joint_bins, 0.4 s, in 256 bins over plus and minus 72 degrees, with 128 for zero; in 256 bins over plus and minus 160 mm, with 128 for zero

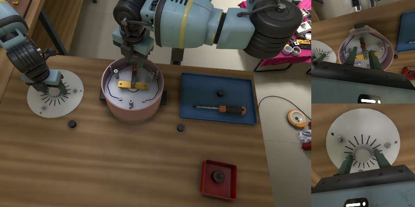R joints 108 73 -115 114 -103 65 -136, 392 -392 18, 0 0 -100, -1 100 0, 64. L joints 117 -2 -96 105 94 -83 82, 328 -90 167, 1 0 -100, 40 91 0, 36. Torso joints 446. Base. Camera 718 -31 730, -40 4 -92, -7 100 7

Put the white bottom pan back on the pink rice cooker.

128 128 128 128 128 128 128 75 128 128 128 128 128 128 128 83 128 128 128 128
